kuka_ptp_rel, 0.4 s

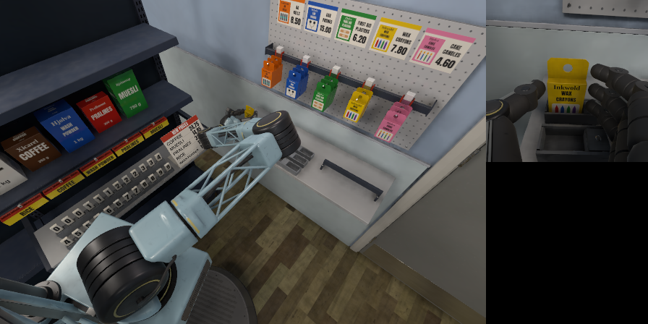R joints 27 85 55 101 8 -89 36, 926 43 48, 92 -37 -14, -38 -93 0, 63, tips 0 -44 176, 30 41 178, 0 42 179, -30 42 179. Torso joints 544. Base. Camera 43 -285 835, 57 24 -78, 35 -94 -4

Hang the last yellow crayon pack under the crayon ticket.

PTP_REL {A1 0.02, A2 -0.02, A3 0.00, A4 -0.02, A5 0.00, A6 0.05, A7 0.00}
GRIP(38.5)
SET_thumb({thumb_x 0.0, thumb_y 10.7, thumb_z -1.0})
SET_index({index_x 0.0, index_y -7.0, index_z -0.3})
SET_middle({middle_x 0.0, middle_y -7.6, middle_z -0.9})
SET_ring({ring_x 0.0, ring_y -7.7, ring_z -1.0})
